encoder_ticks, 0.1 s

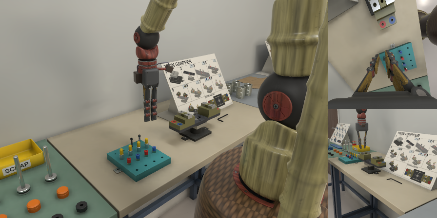R joints 16 6 35 99 -1 39 -75, 514 -137 136, 0 -2 -100, -87 50 -1, 19. Torso joints 263. Camera -35 507 504, 55 -74 -38, -80 -60 1
2224,2113,2451,3176,2033,2492,1200,19,263

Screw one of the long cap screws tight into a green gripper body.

2191,2144,2469,3165,2045,2456,1167,19,262
